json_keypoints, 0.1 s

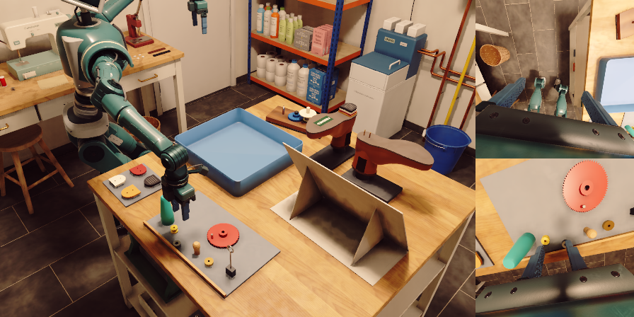R 115 -794 110, 0 0 -100, 29 -96 0, 42. L 504 35 375, 0 0 -100, 0 -100 0, 110. Base. Camera -100 -1685 985, 34 73 -60, 91 -42 0
{"right": {"points": [115.4, -794.7, 230.0, 106.0, -764.7, 110.1, 123.8, -823.7, 109.8]}, "left": {"points": [503.8, 34.7, 494.6, 503.9, -30.3, 374.7, 504.0, 99.7, 374.6]}, "base": [0.0, 0.0, 0.000]}

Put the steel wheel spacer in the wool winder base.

{"right": {"points": [116.3, -794.8, 229.9, 106.8, -764.9, 110.1, 124.6, -823.8, 109.8]}, "left": {"points": [504.8, 34.7, 494.3, 504.8, -30.3, 374.3, 504.8, 99.7, 374.3]}, "base": [-38.0, -18.3, 0.025]}
